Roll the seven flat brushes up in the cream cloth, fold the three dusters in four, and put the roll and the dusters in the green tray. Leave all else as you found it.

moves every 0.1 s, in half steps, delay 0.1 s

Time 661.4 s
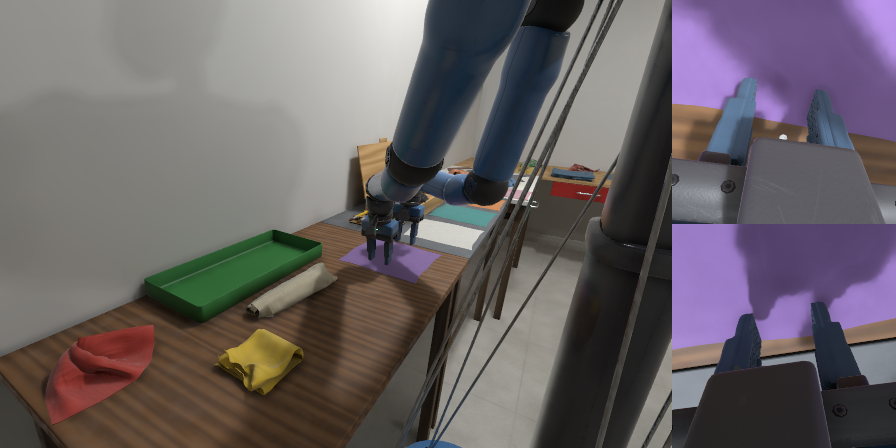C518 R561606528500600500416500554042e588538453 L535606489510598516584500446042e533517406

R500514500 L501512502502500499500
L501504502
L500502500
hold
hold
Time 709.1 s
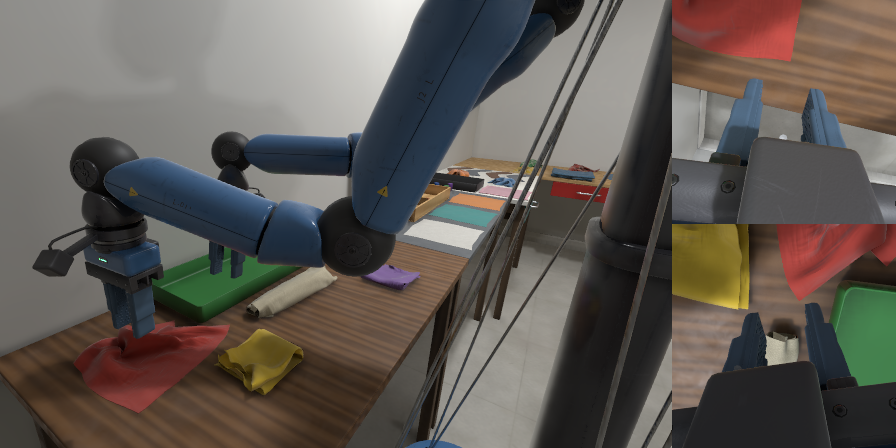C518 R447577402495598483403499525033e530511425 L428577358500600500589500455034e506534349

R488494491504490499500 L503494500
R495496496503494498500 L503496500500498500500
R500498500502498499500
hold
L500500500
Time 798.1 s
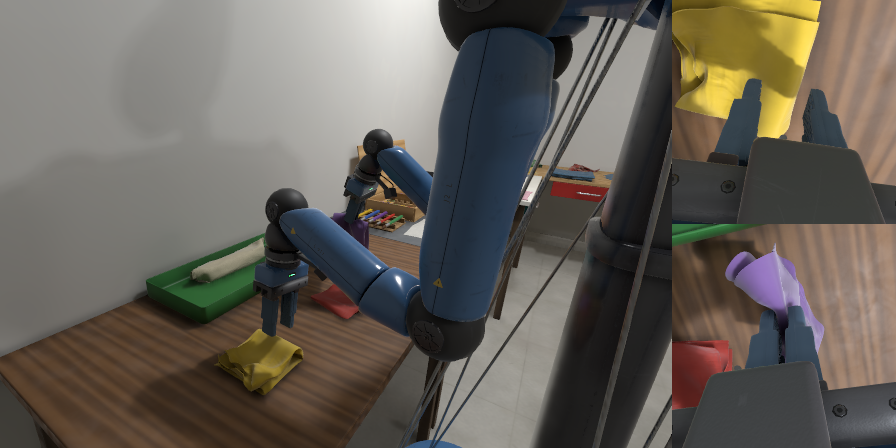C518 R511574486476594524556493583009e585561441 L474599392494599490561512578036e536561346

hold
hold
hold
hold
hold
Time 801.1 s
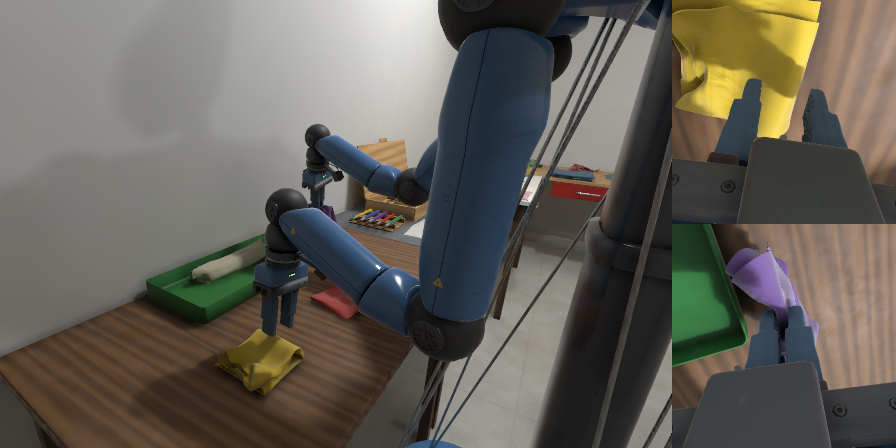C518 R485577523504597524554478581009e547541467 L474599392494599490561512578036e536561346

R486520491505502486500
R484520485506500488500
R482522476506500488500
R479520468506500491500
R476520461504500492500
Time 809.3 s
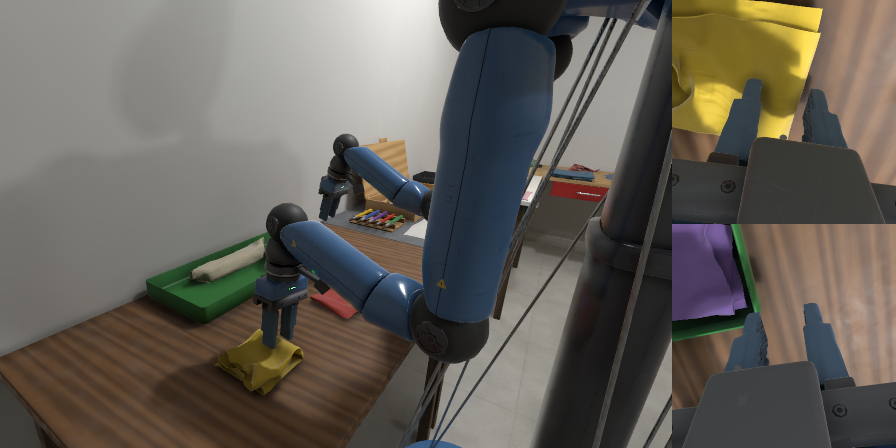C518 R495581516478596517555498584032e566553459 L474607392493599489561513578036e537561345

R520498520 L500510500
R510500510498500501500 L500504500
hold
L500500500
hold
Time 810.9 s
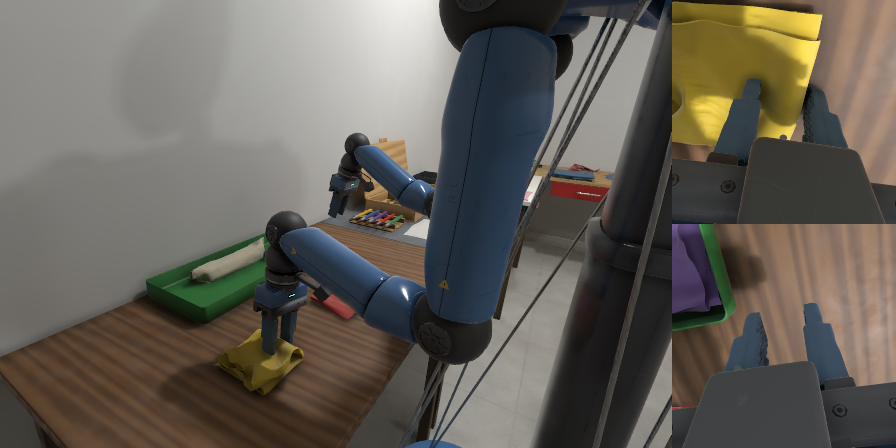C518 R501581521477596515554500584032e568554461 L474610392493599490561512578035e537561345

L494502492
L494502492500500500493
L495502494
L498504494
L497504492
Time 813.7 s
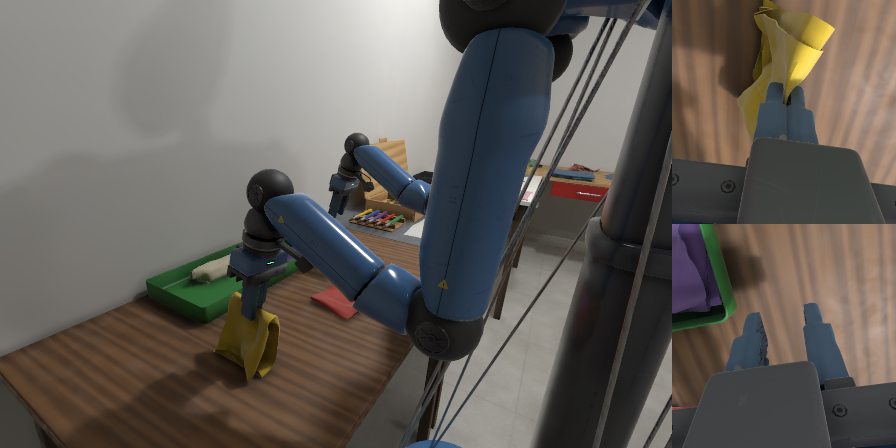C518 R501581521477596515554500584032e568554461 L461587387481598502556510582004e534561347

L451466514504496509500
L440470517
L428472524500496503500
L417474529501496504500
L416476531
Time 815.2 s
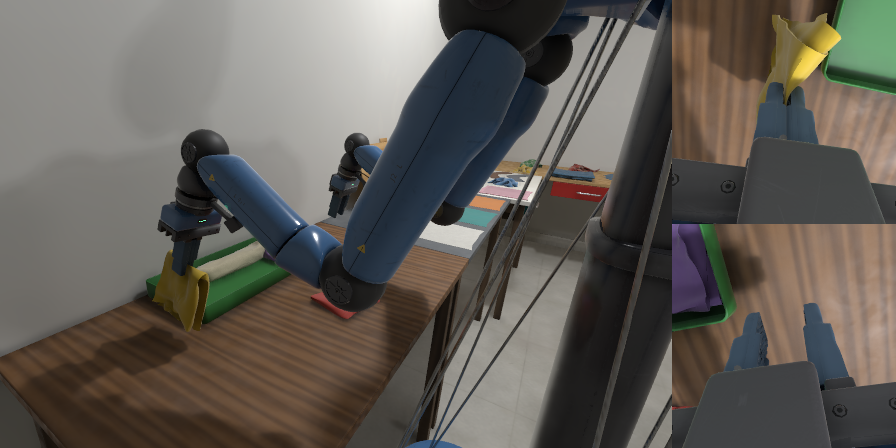C518 R501581521477596515554500584032e568554461 L428574398472596504551511585004e507555362

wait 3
L486500505494500499500
L470502513490498497500
L451506521489498496500
L439508528488498494500
L440508527486498495500
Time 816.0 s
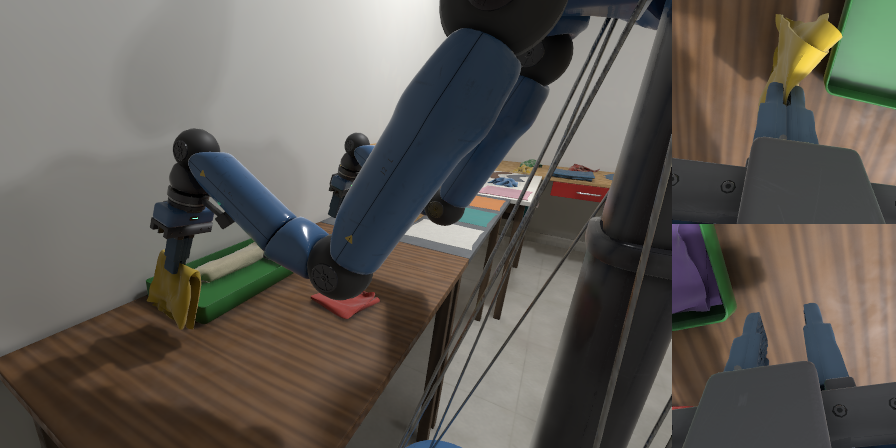C518 R501581521477596515554500584032e568554461 L420575402475597497551516585004e497549368

L451508524486500498500
L468514521486502498500
L482518519486502501500
L493520520484502502500
L501522524484502502500
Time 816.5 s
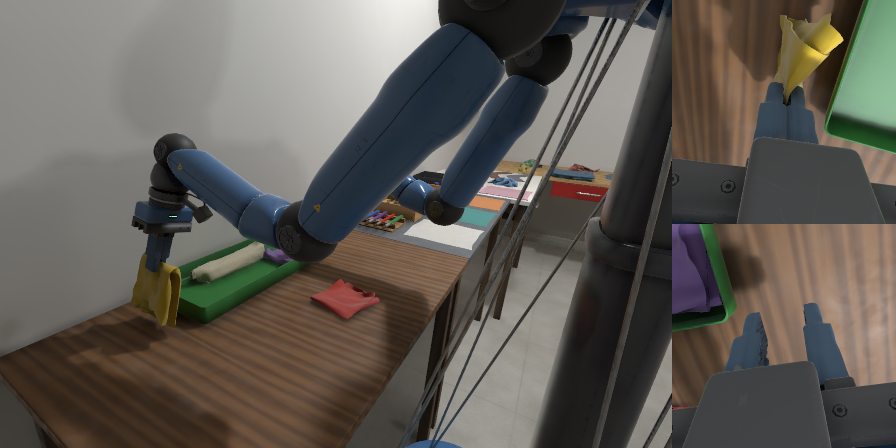C518 R501581521477596515554500584032e568554461 L410579407477596485551525582004e489542375

L510524530487502502500
L519522536490502503500
L525520541490502503500
L528522544492502503500
L528524544494500502500
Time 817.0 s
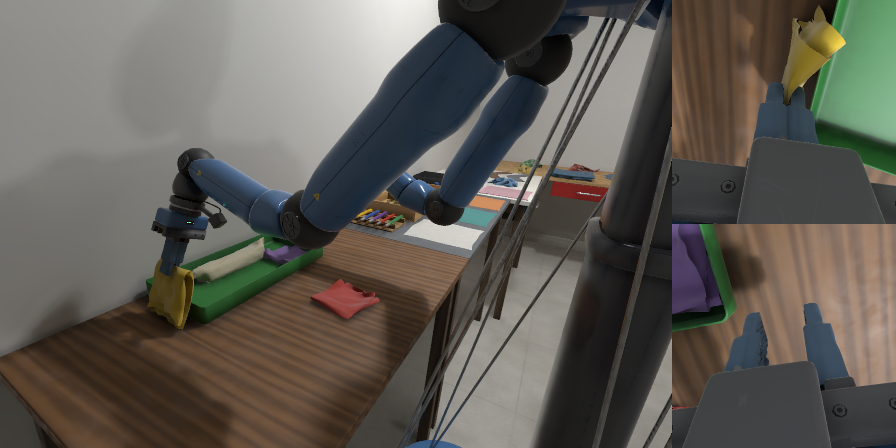C518 R501581521477596515554500584032e568554461 L414585418475593473552537577004e491539384

L527526540495500504500
L527526540497500502500
L526526538497500502500
L525526536497500502500
L523526535497500502500
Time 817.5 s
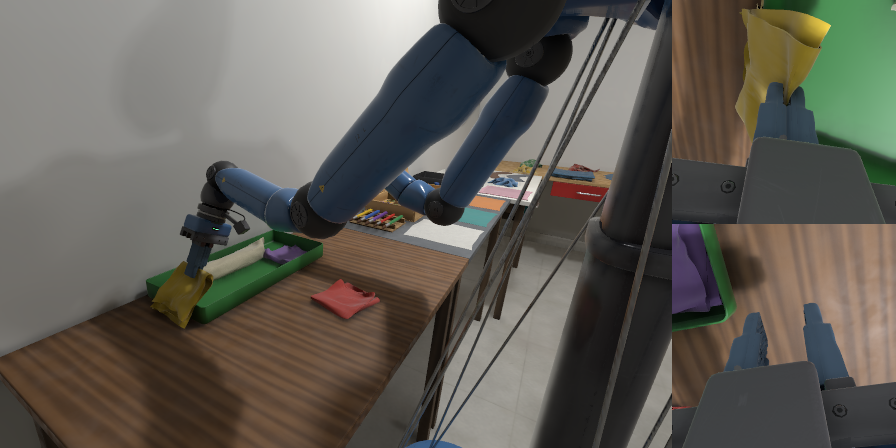C518 R501581521477596515554500584032e568554461 L421592428473591469551541575004e493538389

L521524532
L520522530500500503500
L519522526
L518520524500500503500
L516518521
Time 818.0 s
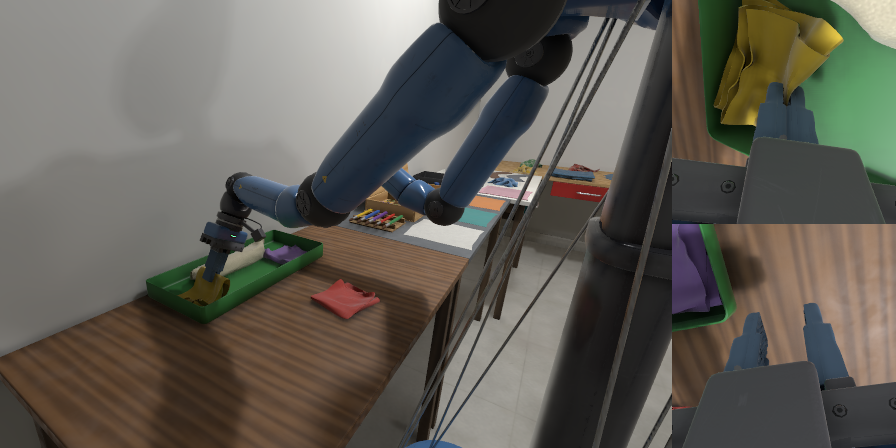C518 R501581521477596515554500584032e568554461 L427599436471590467550544575004e495535395

L514518519
L512516516501500502500
L510516513
L510516510
L509514508501500502500
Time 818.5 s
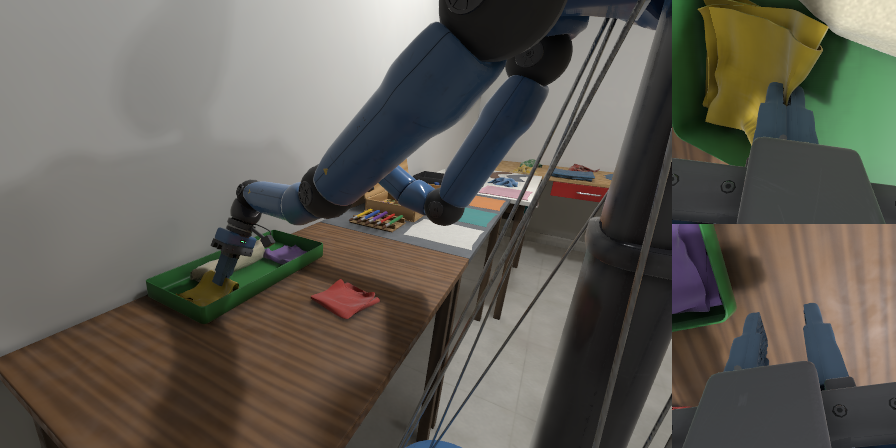C518 R501581521477596515554500584032e568554461 L431604441469590468549544575004e496532399

L506510508
L504506505
hold
hold
hold
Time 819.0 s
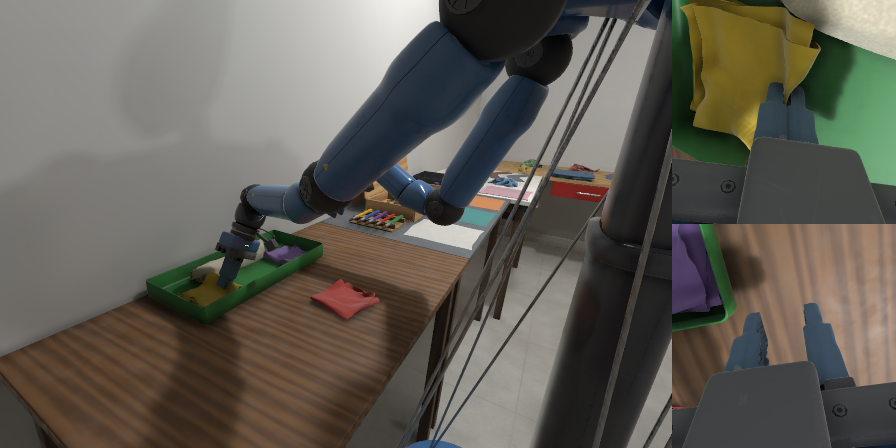C518 R501581521477596515554500584032e568554461 L432607443469590468549544575004e496530400

L501498502501500502510
L504498505501500502519
L505496506501500502500
L506494508501500502528
L506496508503500500500
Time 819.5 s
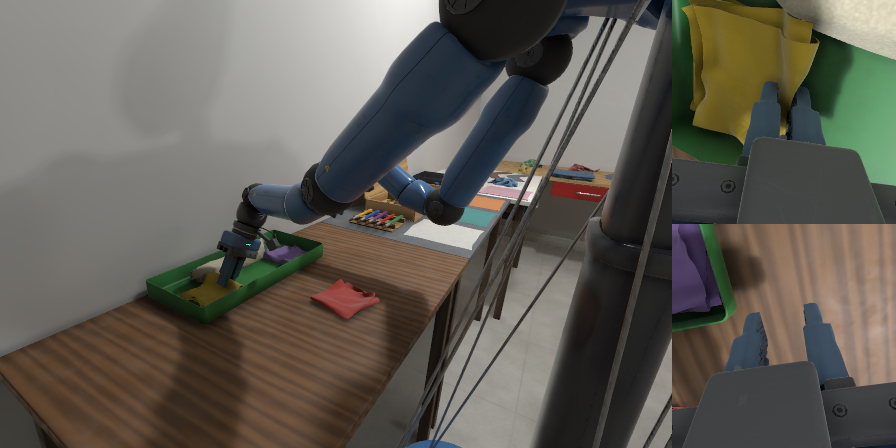C518 R501581521477596515554500584032e568554461 L433606444468590469549544576019e497531400

L505496506
L504498505
L504498505
L506498508503500500500
L511496514
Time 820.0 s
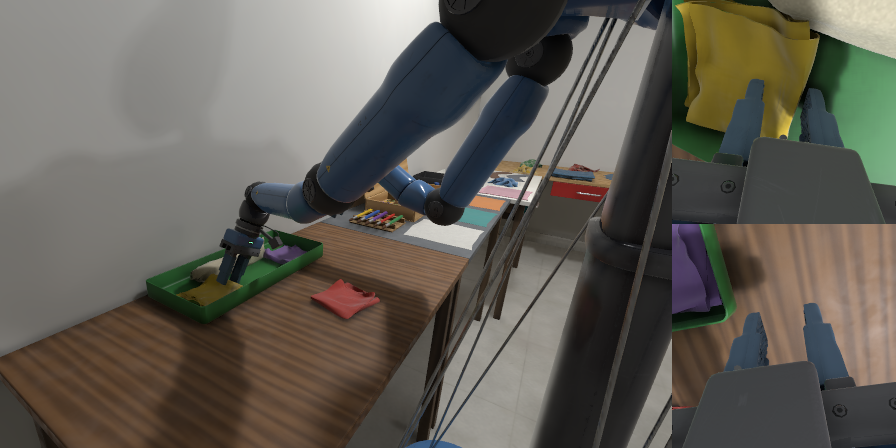C518 R501581521477596515554500584032e568554461 L434605446468590470549543576032e497531401

L514496519504502499500
L517494522506502501500
L518494521506500501500
L516492518507500500500
L514484512509502498500
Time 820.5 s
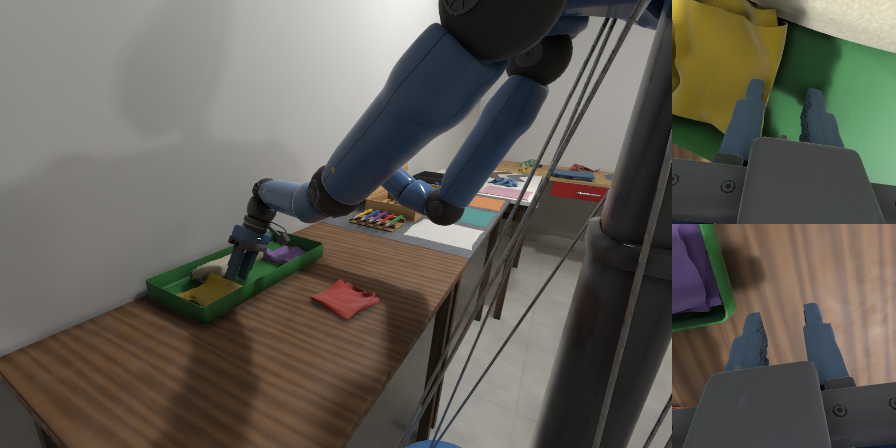C518 R501581521477596515554500584032e568554461 L438604452468591476549538578032e500533401

L515476506510504497500
L518466501513504498500
L519460498513504498500
L516466498512504496500
L510474497510502497500
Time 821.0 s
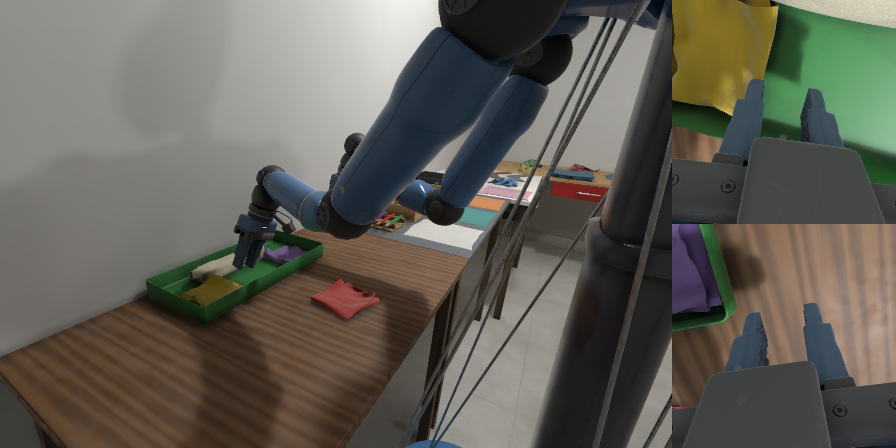C518 R501581521477596515554500584032e568554461 L443595453469594488553528580032e505541393

L504486499
hold
hold
L512498496503502498500
L526494491505504494500
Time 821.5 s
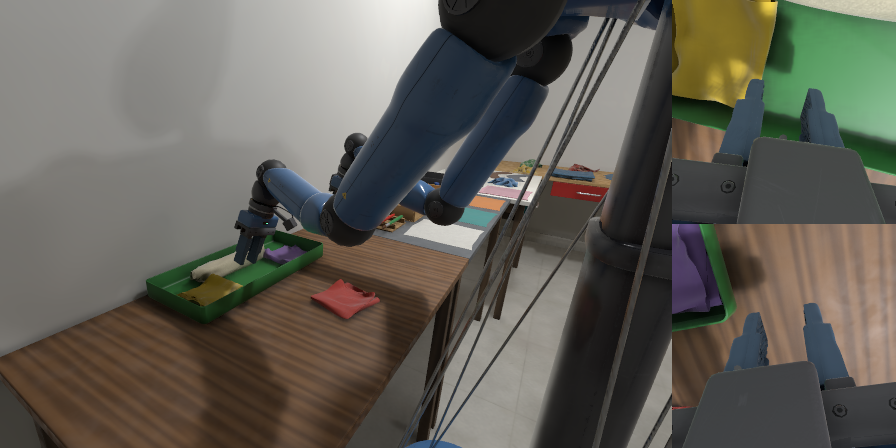C518 R501581521477596515554500584032e568554461 L445593452470595491554524580032e506543391

L542492483507506492500
L556490478508506491500
L567490473508506491500
L570488470510506490500
L568492471510506490500
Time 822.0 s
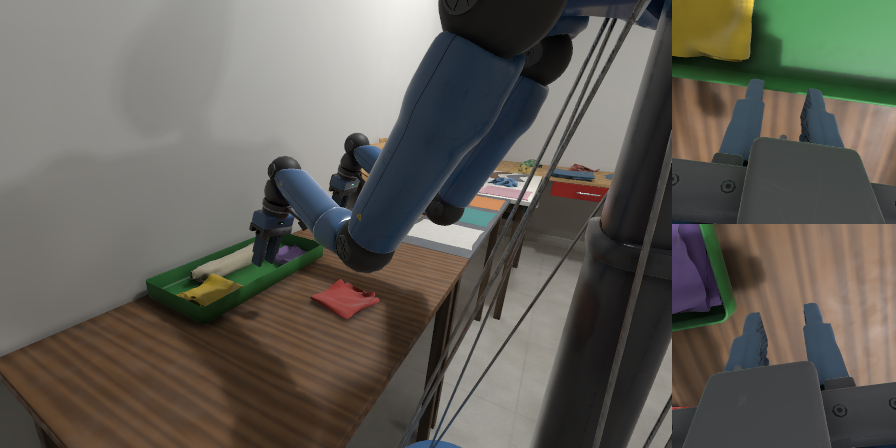C518 R501581521477596515554500584032e568554461 L460591446478598500560513579032e515552380

L565496474507506490500
L561500475504504489500
L559506476503504488500
L561510475502504486500
L561514472500502487503
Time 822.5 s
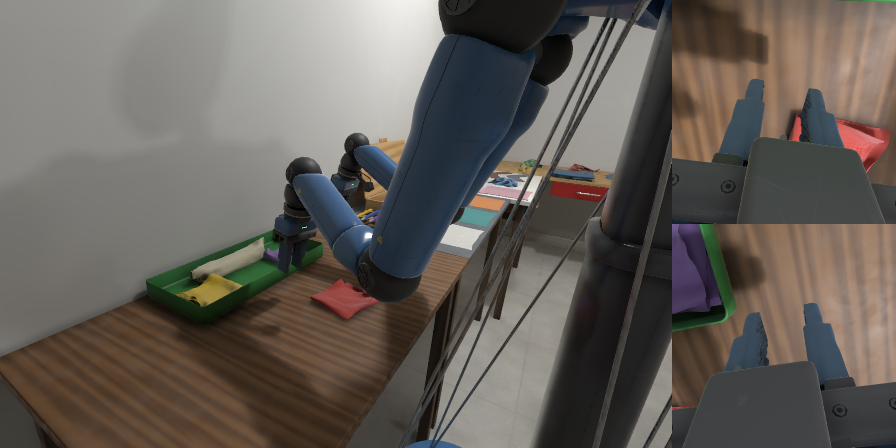C518 R501581521477596515554500584032e568554461 L476591439487599506564504576032e521556371

L563518471500502487500
L561520472502504486500
L557520473503504488500
L554520475502502489500
L547518480502502489500
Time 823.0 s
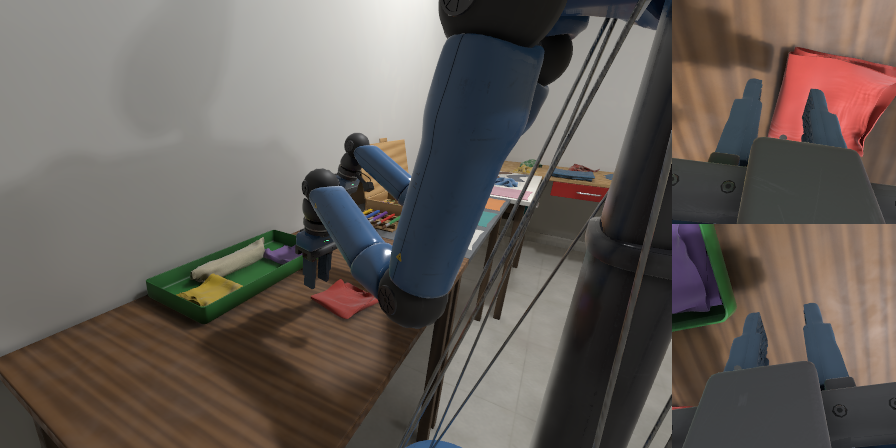C518 R501581521477596515554500584032e568554461 L492596432499600508566495575035e528560360

L540514483502502489500
L528510487500502490500
L517506492500502493500
L508504497
hold
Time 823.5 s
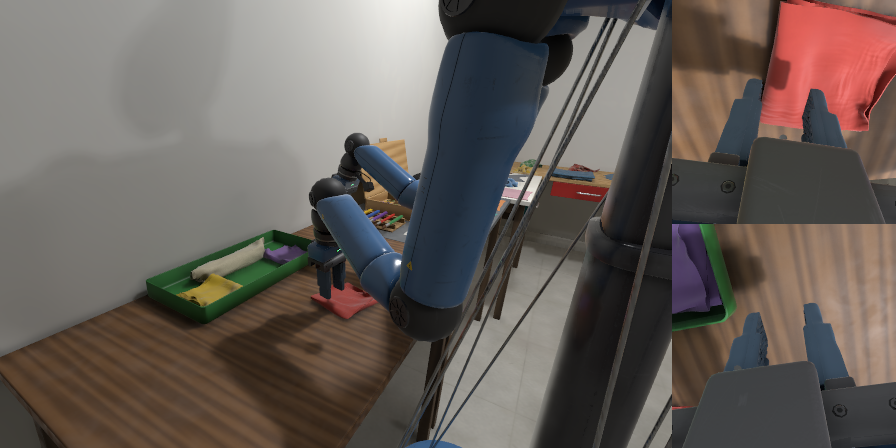C518 R501581521477596515554500584032e568554461 L500599428508599508567489573035e532561355

hold
hold
L500504500
L500512500
L500522500502502499500
L500528500
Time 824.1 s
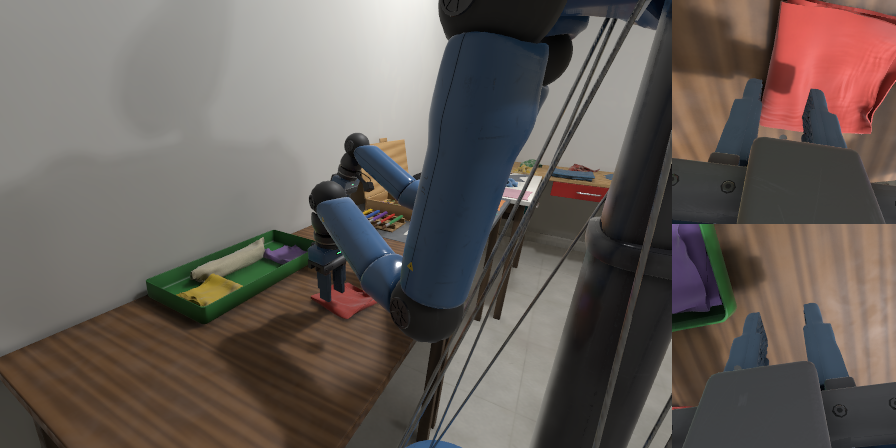C518 R501581521477596515554500584032e568554461 L500602428508599509567488573035e532561354

L502530499500500500500
L502528499
L500522500
L500514500
L500508500
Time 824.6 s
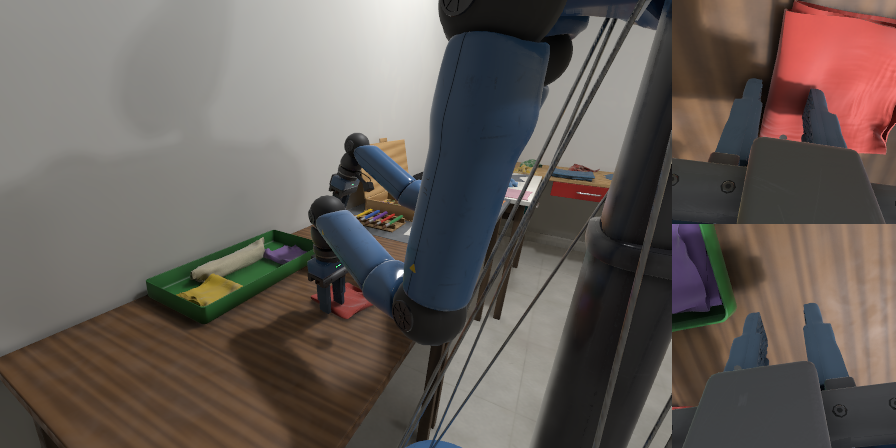C518 R501581521477596515554500584032e568554461 L500609428508599509568488573035e532561353

hold
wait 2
L500500500
L501504502
hold
L500502500
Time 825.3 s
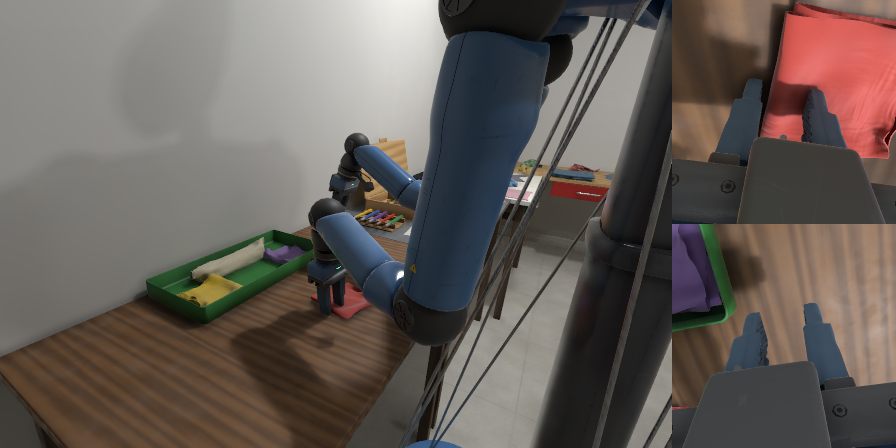C518 R501581521477596515554500584032e568554461 L501610428508599509567488573035e533561353

hold
L500504500
L501504502500500500494
L502504503
L504504505500500500487
L505502506
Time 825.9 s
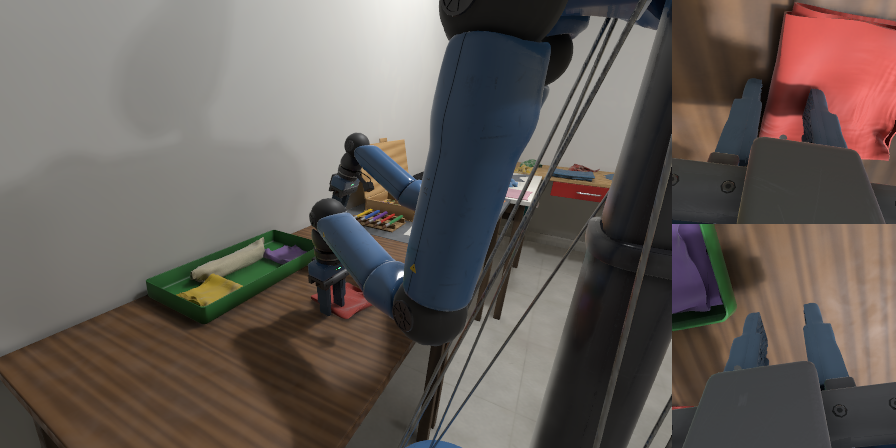C518 R501581520477596515554500584032e568554461 L501610428507599508567489573035e533561353

L507502510502500499479
L508502507
L505502504502500499493
L505502504
L505504504500500500495
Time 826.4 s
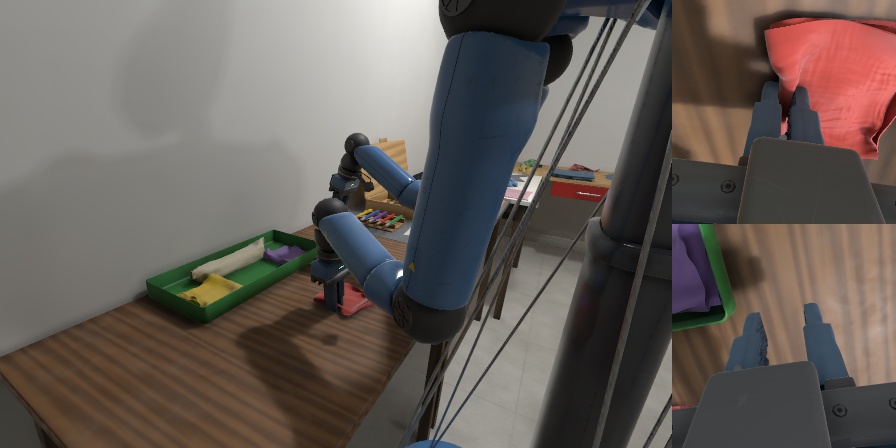C518 R501581521477596515554500584032e568554461 L502610430508599509567488573010e532561353

L505502504500500500495
L502502503499500498495
L501504502499500498495
L503504500500500500500
L502504499
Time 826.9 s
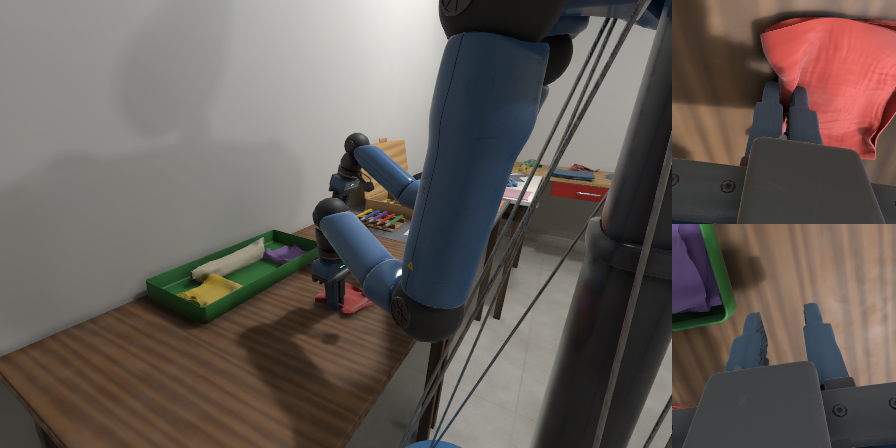C518 R501581521477596515554500584032e568554461 L503610431508599509567488573009e532561354

hold
hold
L500498500
L500496500
L501492502500498503500
L502484506501498504500
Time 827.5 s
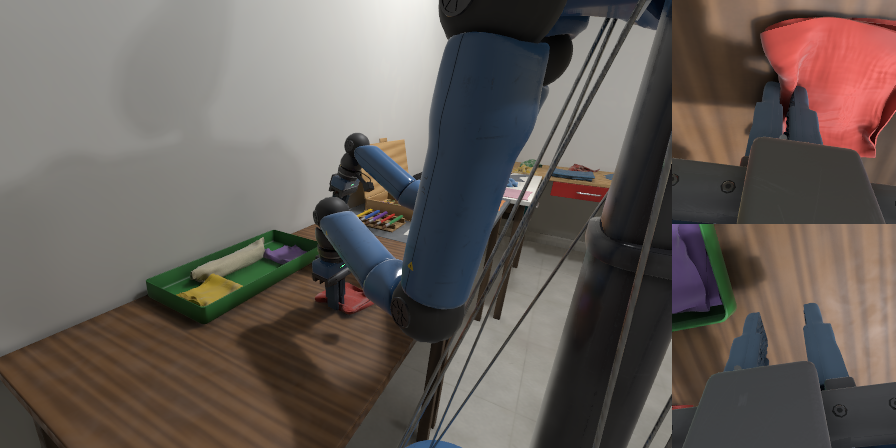C518 R501581521477596515554500584032e568554461 L503609431508599509567488573008e532561354

L503476510502498503500
L504470512502498503500
L504466512502498506500
L504464515502498506500
L503464518502498506500
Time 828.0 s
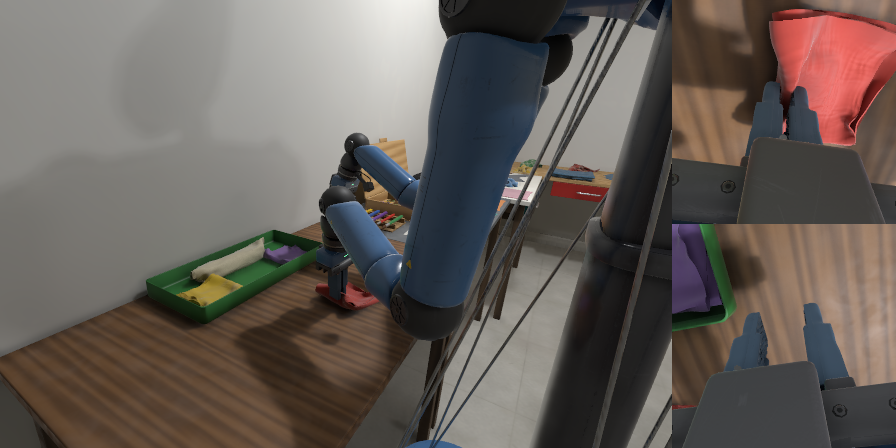C518 R501581521477596515554500584032e568554461 L504602434503599511566490574008e532560356

L502464519505496506500
L499462518506496508500
L494462519507496510500
L488460524508496511500
L483458528511496512500
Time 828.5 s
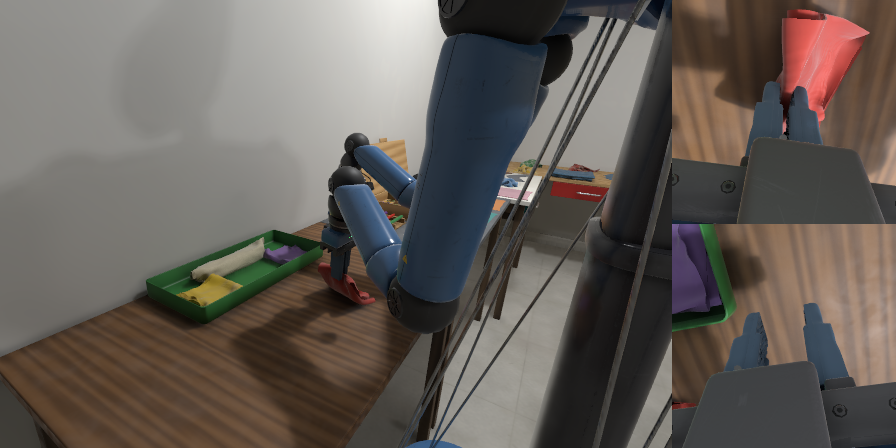C518 R501581521477596515554500584032e568554461 L503593439496599515564491576008e532560359

L481460532511496512500
L478460534510496510500
L474460539508496507500
L469462543508496504500
L464462549510498503500
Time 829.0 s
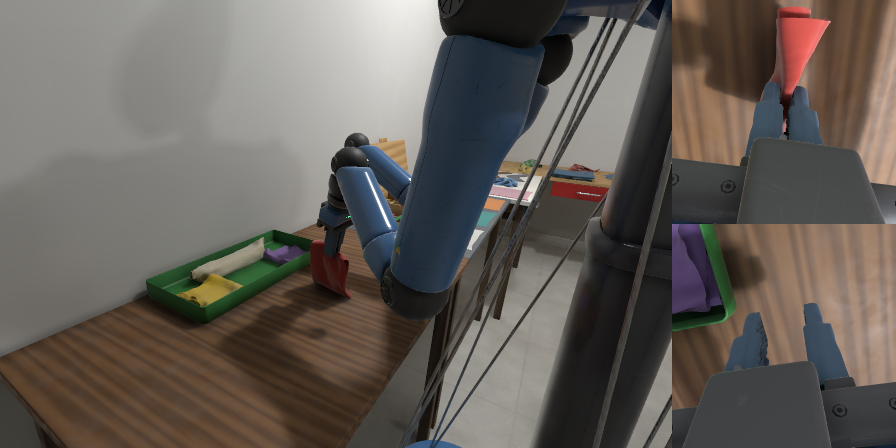C518 R501581521477596515554500584032e568554461 L498581448486596524562490578008e529559365

L459464553508498501500
L458472554507498502500
L457480552507496502500
L455490551505498496500
L455496551502500493500
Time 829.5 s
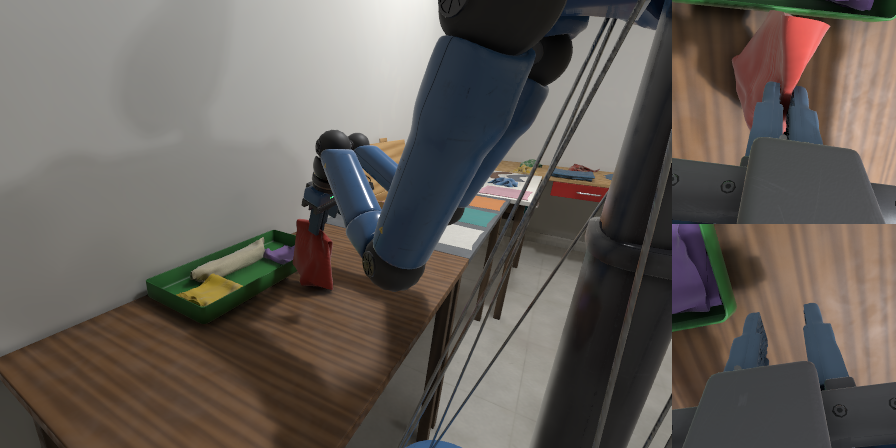C518 R501581521477596515554500584032e568554461 L486573463484594530560485579008e521553381

L452500553501500492500
L449502555500498490500
L448502554502498489500
L451500551502500489500
L456500545501500492500
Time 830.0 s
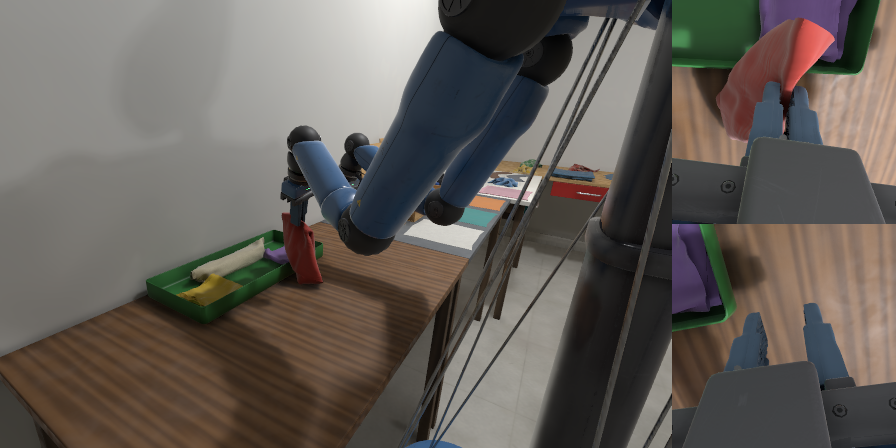C518 R501581521477596515554500584032e568554461 L473573477492595530558480579008e512544392

L463500537500500493500
L475500526500500493500
L485500516501498494500
L493500508
L497498502502500499500
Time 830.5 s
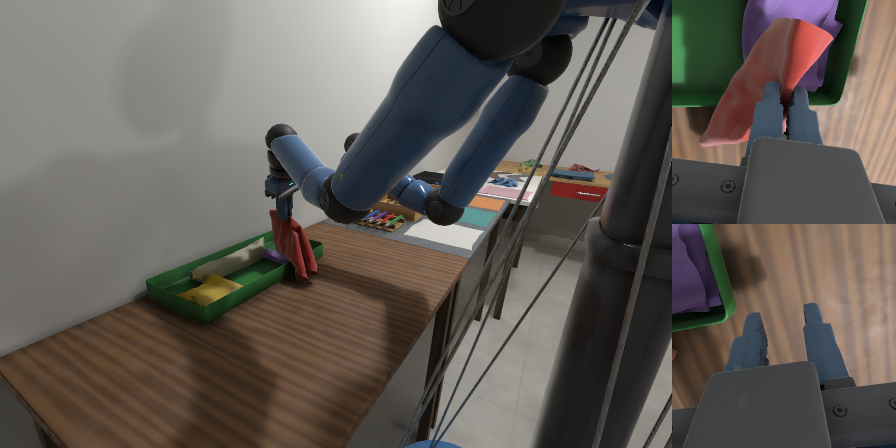C518 R501581521477596515554500584032e568554461 L464574487499595530556475579008e504534401

hold
hold
hold
hold
hold
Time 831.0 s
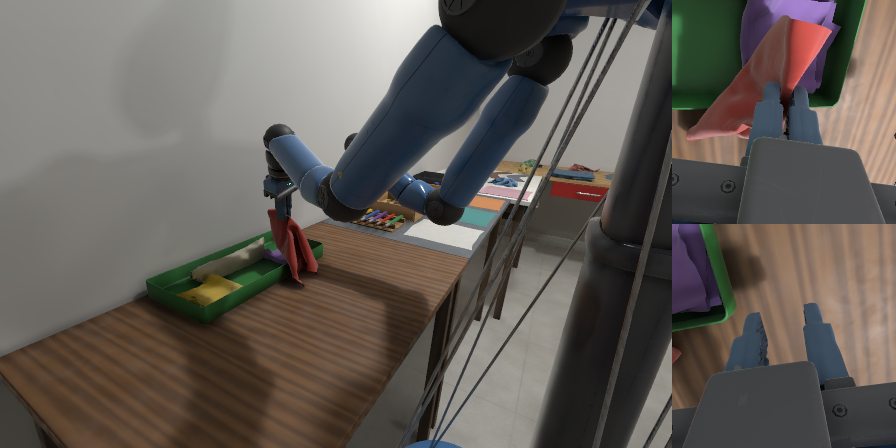C518 R501581521477596515554500584032e568554461 L464574487500595531556475579008e504534401

hold
hold
hold
hold
hold
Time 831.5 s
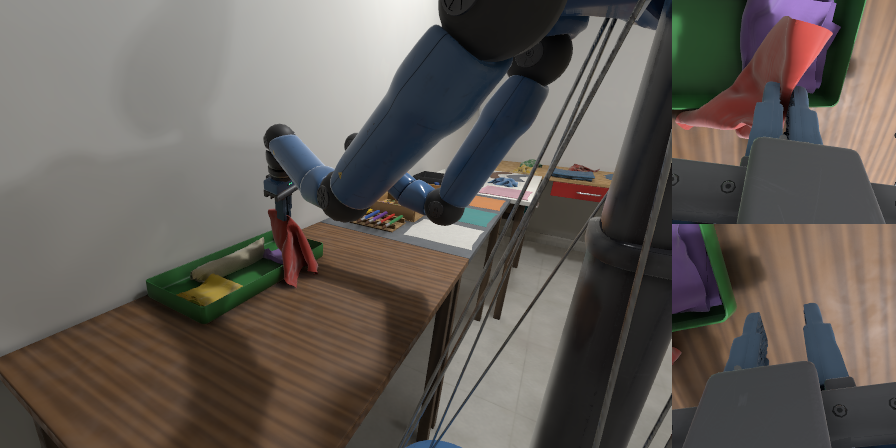C518 R501581521477596515554500584032e568554461 L464574487500595531556475579008e504534401

R502500499500492500500
R503502498500482500500
R505502496502478499500
R506504498500476497500
R508504497499472498500
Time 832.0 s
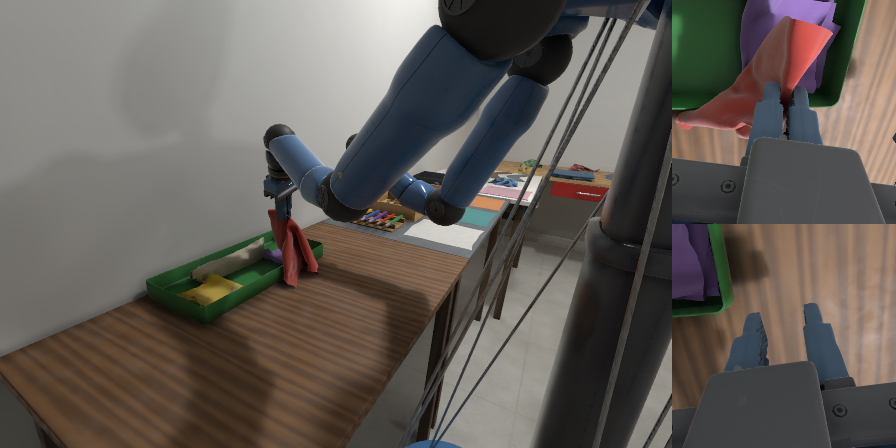C518 R502581520476596512543499590032e569554461 L464574487500595531556475579008e504534401

R508504497500470500500
R512506496500468500500
R512508496499466498500
R512508496500466497500
R511508494502468499500
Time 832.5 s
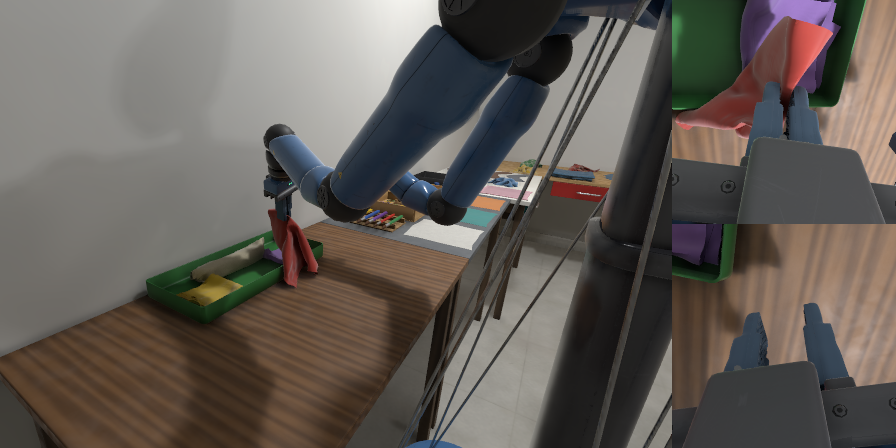C518 R504583519474597504513500599032e570554462 L464574487500595531556475579008e504534401

R512508493502468499500
R512508493499466498500
R511506494499468498500
R509506496500470500500
R507506492500468503500
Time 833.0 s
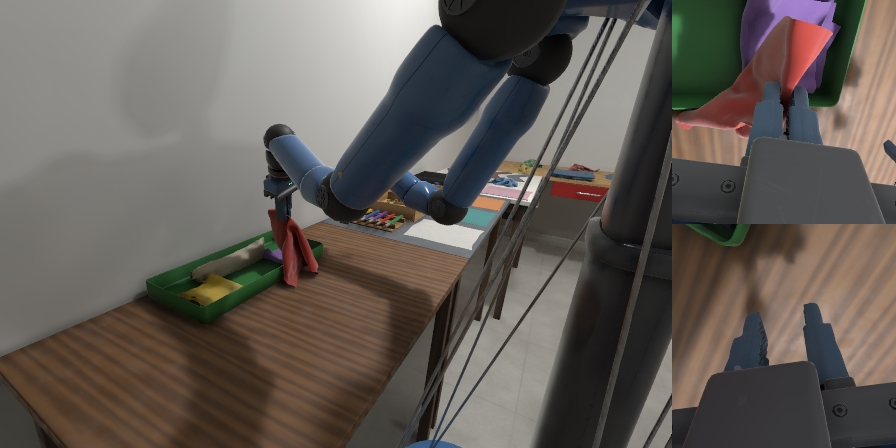C518 R507585518475597495479499598032e571554463 L464574487500595531556475579008e504534401

R506506491499468506500
R506508491499470506500
R504508489499470508500
R505508486499468508500
R506508488499466508500
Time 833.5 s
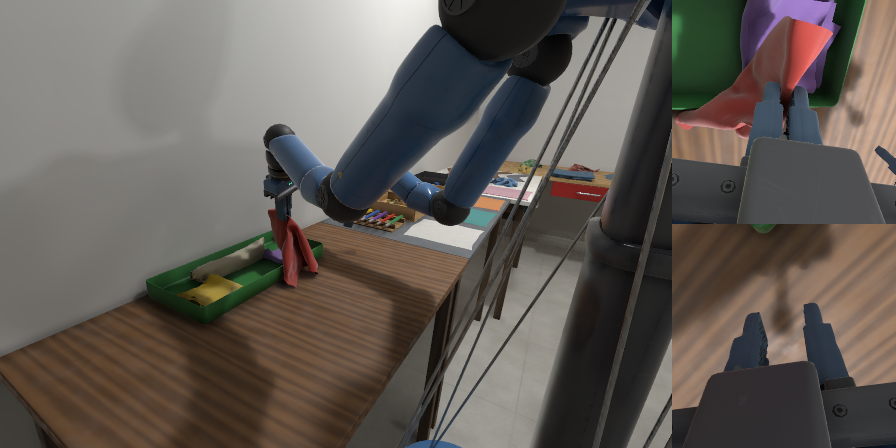C518 R509588515472595486451498587032e573554463 L464574487500595531556475579008e504534401

R505508486499468508500
R503508488499470508500
R503506488498470507500
R503504488498470507500
R503506490499472506500
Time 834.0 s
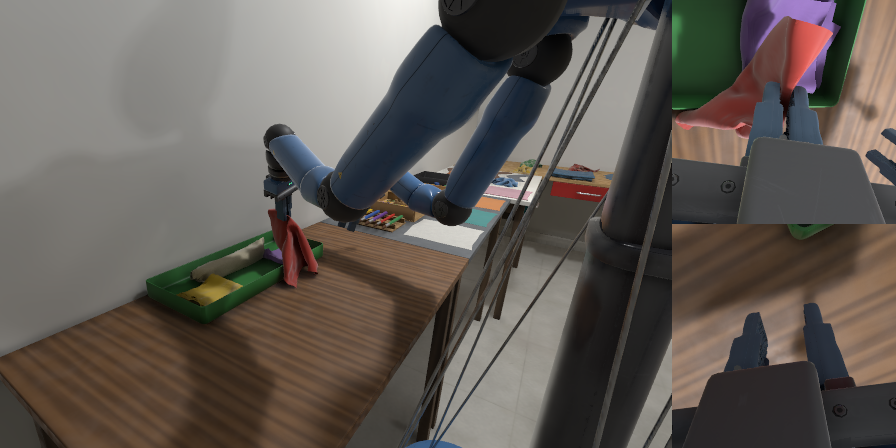C518 R510590511470592476428495569032e574554464 L464574487500595531556475579008e504534401

R504504492500474507500
R502502493499478506500
R501502494498482504500
R500500497500490503500
hold
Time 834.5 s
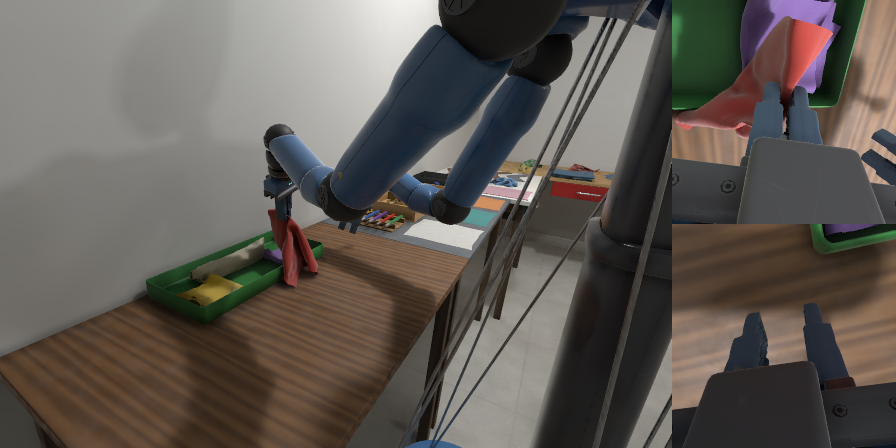C518 R510591510471591470417491554032e574554465 L464574487500595531556475579008e504534401

hold
R500498500500500500500
L502498499
L504498492498502504500
R500500500 L508496481497504510500
L514492469498506511500
L521488457497508512500
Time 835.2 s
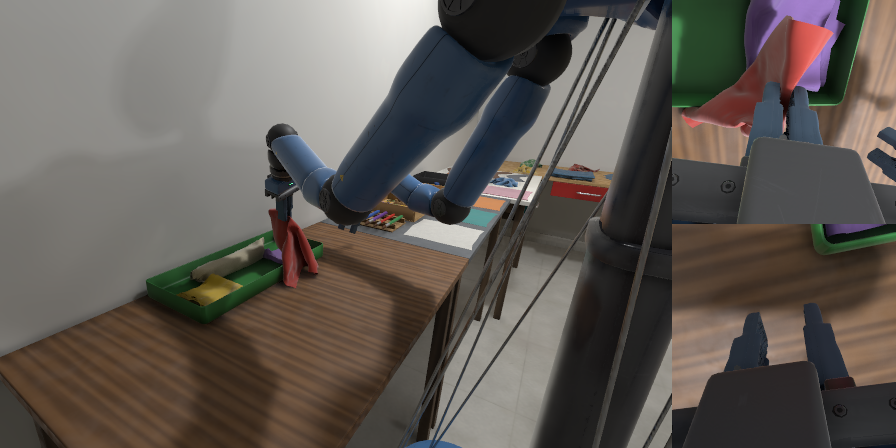C518 R510591510471591470416491554032e574554465 L465573485497595530558477578008e505536400

L523488448495508514500
L525490444495508514500
L524492445495508514500
L522494449494508512500
L522496449494510512500
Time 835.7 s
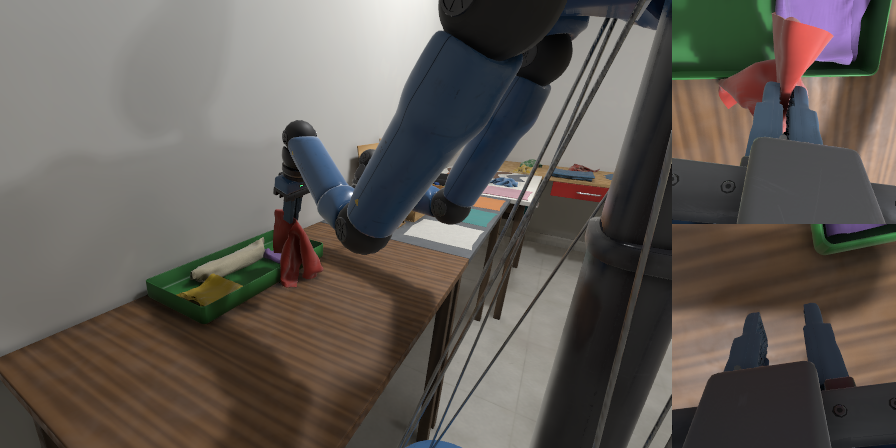C518 R510591510471591470416491554032e574554465 L471570471487595527566488574008e513546390

L522498449493512510500
L522500449494514509500
L521500447493516510500
L519500446493516510500
L519500448493514510500
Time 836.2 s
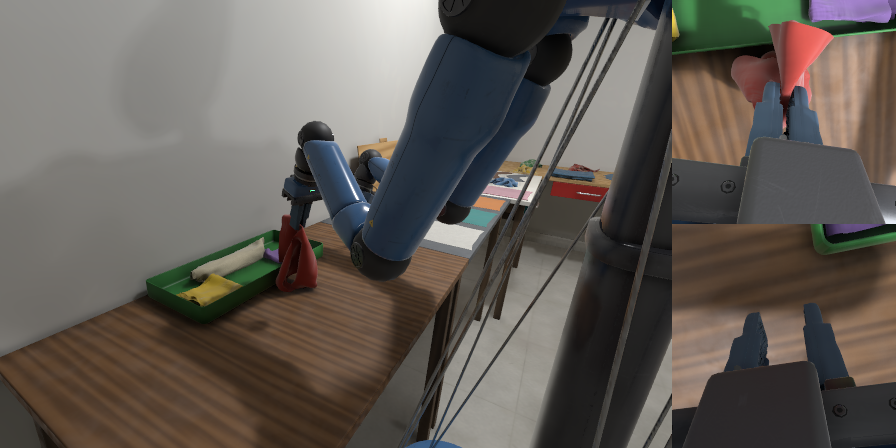C518 R510591510471591470416491554032e574554465 L477570457480595524575499566008e520553380

L518502454494512509500
L516500461494512509500
L511500472493512508500
L506500481495510506500
hold
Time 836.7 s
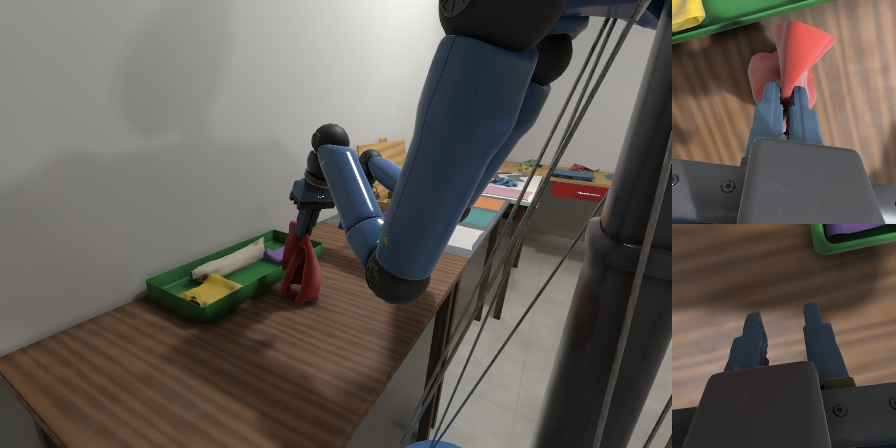C518 R510591510471591470416491554032e574554465 L481570445474594522582510556008e525557371

hold
L500500500
hold
hold
L500498500
